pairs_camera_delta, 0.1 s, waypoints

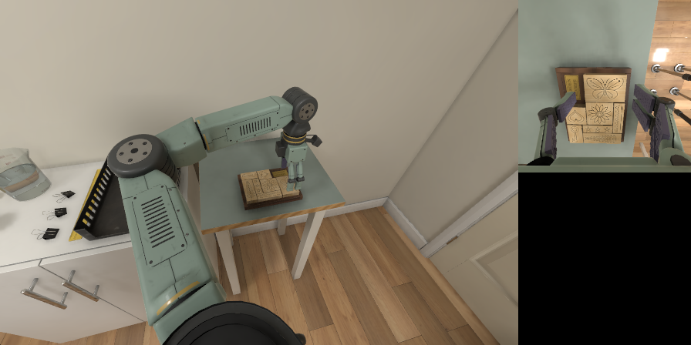R 96 10 671, 0 70 71, 23 69 -69, 91. Camera 551, 0 -72 -70

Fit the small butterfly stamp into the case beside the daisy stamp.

position x=+0 y=-30 z=-27 rotation rx=+5.4 ry=+1.0 rz=-1.0 grip=+29
